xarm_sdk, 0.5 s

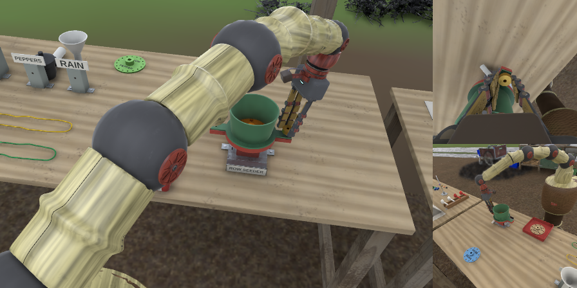R 674 -437 118, -8 19 -98, -94 -35 1, 29. Camera -123 -202 829, 71 -3 -71, 2 -100 5
arm.set_servo_cartesian([674.5, -437.0, 118.5, 179.2, 11.7, -69.8])
arm.set_gripper_position(185)

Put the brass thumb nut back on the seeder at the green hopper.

arm.set_servo_cartesian([672.4, -436.9, 117.5, 179.4, 11.2, -121.3])
arm.set_gripper_position(1)
